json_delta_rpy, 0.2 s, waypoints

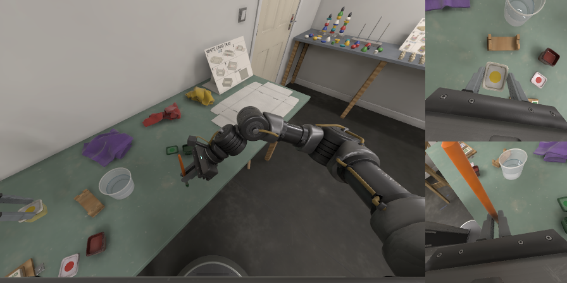R 408 95 151, -20 71 -68, 96 26 0, 10. L 310 580 127, 28 -32 -91, -75 -66 0, 50. Base. Head 0 48. Camera 128 0 642, 67 0 -74, 0 -100 0

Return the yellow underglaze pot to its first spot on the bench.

{"right": {"position": {"x": 0.4, "y": -0.3, "z": -0.1}, "grip": 0.00}, "left": {"position": {"x": -26.8, "y": 57.3, "z": -15.1}, "rotation": {"roll": 0.2, "pitch": -0.1, "yaw": 3.6}, "grip": 0.36}}
